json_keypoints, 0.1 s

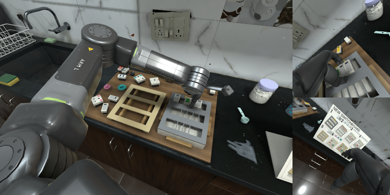R 307 -465 225, 0 0 -100, 97 24 0, 96, tips 15 -12 123, 21 106 124, 4 106 125, -13 107 122, -28 104 102. L 539 156 67, 1 -1 -100, -97 -25 -1, 43, tips 14 -16 124, 23 -74 126, 7 -74 125, -10 -43 56, -22 -42 51. Base. Head 38 44. Camera 68 49 542, 54 44 -71, 61 -79 -2
{"right": {"points": [306.8, -465.0, 345.1, 250.7, -478.7, 224.9, 363.3, -450.8, 225.2], "thumb": [15.0, -12.1, 123.1], "index": [21.1, 105.7, 124.2], "middle": [4.0, 106.4, 125.3], "ring": [-12.5, 106.7, 121.6], "little": [-28.2, 104.4, 102.2]}, "left": {"points": [537.6, 156.8, 187.3, 508.2, 147.9, 67.2, 569.0, 163.7, 67.5], "thumb": [14.3, -16.1, 124.4], "index": [23.4, -73.8, 125.5], "middle": [6.6, -74.0, 124.9], "ring": [-9.8, -43.0, 56.0], "little": [-21.9, -41.6, 50.7]}, "base": [0.0, 0.0, 0.000], "head": [0.662, 0.775]}

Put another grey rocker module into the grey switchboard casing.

{"right": {"points": [307.6, -465.0, 344.7, 251.4, -478.7, 224.6, 364.0, -450.8, 224.8], "thumb": [14.9, -12.0, 123.1], "index": [21.1, 105.6, 124.3], "middle": [3.9, 106.3, 125.3], "ring": [-12.6, 106.7, 121.6], "little": [-28.2, 104.3, 102.2]}, "left": {"points": [538.5, 157.1, 187.5, 508.9, 147.9, 67.3, 571.0, 164.1, 67.9], "thumb": [14.3, -14.9, 124.4], "index": [23.5, -75.2, 125.5], "middle": [6.6, -75.5, 124.9], "ring": [-10.0, -42.8, 55.9], "little": [-21.6, -41.6, 50.6]}, "base": [0.1, -0.1, 0.000], "head": [0.661, 0.775]}
